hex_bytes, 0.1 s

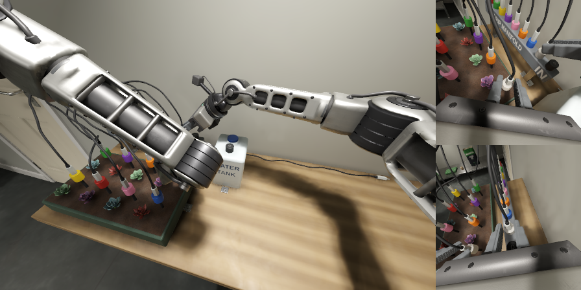R -107 274 417, -74 64 20, 26 0 97, 24. L -120 307 292, -43 64 63, 82 -1 57, 24. Base. Head 0 40. Camera 441, 0 64 77, 100 0 0

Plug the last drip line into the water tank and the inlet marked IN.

800800800800800800C928018047F9800800800C69800800800800800
